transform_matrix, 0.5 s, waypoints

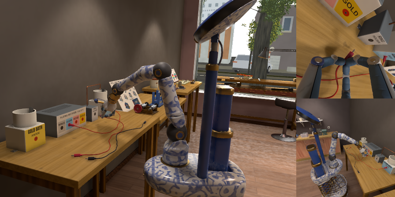R 512 -269 934, 42 -42 -81, -31 -90 30, 4, tips 0 -10 133, 8 4 131, -8 6 134. Base. Camera 207 1230 1374, 1 -98 -20, -100 -2 4
matrix: 0.851 -0.314 0.420 0.512 -0.126 -0.900 -0.417 -0.269 0.509 0.302 -0.806 0.934; gripper: 0.004; thumb: 0.000 -0.010 0.133; index: 0.008 0.004 0.131; middle: -0.008 0.006 0.134
base: 0.000 0.000 0.000

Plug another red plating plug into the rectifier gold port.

matrix: 0.853 -0.014 0.521 0.581 0.142 -0.955 -0.259 -0.236 0.501 0.296 -0.813 0.919; gripper: 0.002; thumb: 0.000 -0.009 0.132; index: 0.009 0.005 0.131; middle: -0.006 0.004 0.132
